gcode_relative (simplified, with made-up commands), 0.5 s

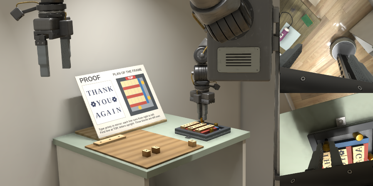R 252 -588 55, 1 -1 -100, -85 53 -1, 16. L 461 469 457, 0 0 -100, 0 -100 0, 110. Camera -31 1496 621, 26 -94 -21, -97 -26 -4

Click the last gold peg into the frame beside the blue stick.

T1 G91 G1 X0.0 Y-0.1 Z1.7 A0.0 B0.0 C0.0 S0.5
